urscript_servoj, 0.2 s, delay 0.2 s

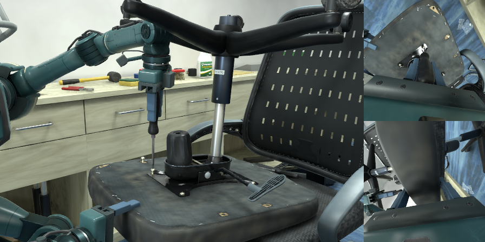R joints 18 51 -33 101 -45 28 7, 512 -163 610, 55 83 -9, -8 -6 -100, 73. L joints 116 0 -105 48 117 -104 32, 537 36 806, -7 12 -99, 23 97 10, 30. Torso joints 62. Camera 667 -841 988, -7 97 -22, 100 7 -1
servoj([0.3079, 0.8976, -0.5687, 1.7584, -0.7833, 0.4918, 0.1282]) # right
rq_move(87) # right
servoj([2.0199, 0.0058, -1.8350, 0.8338, 2.0386, -1.8218, 0.5622]) # left
rq_move(187) # left
set_torso([0.062])

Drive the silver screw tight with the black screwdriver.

servoj([0.3068, 0.8953, -0.5661, 1.7557, -0.7815, 0.4969, 0.1238]) # right
rq_move(110) # right
servoj([1.9828, 0.0172, -1.7575, 0.8450, 1.9664, -1.8433, -0.3448]) # left
rq_move(255) # left
